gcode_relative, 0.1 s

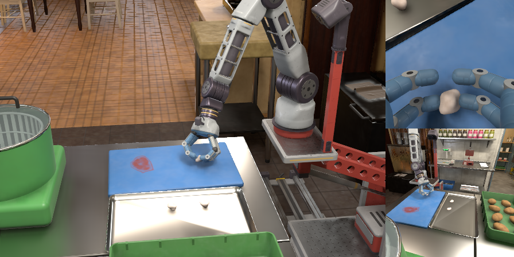R 717 309 948, 31 50 -81, 85 -53 0, 14, tips 18 -20 129, 18 11 128, -18 18 131, -18 -18 130. Camera 900 1768 1776, -10 -90 -43, -99 12 -1

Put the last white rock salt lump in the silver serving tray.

G91 G1 X-0.1 Y0.9 Z1.7 A-0.1 B0.0 C0.1 S14.3
